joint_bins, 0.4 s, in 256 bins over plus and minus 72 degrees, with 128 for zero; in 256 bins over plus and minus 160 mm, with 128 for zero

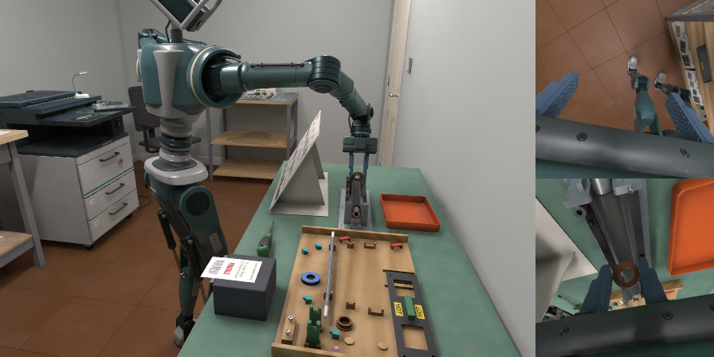R joints 100 59 -130 81 -88 84 -19, 411 -485 108, -33 -27 -90, 63 -77 0, 33. L joints -31 114 31 121 107 -79 42, 367 327 269, 0 0 -100, 0 -100 0, 110. Torso joints 508. Base. Camera -550 -1212 532, 58 73 -35, 78 -62 -1

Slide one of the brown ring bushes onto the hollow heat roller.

128 129 128 128 128 128 128 0 128 128 128 129 128 128 129 255 128 182 172 128
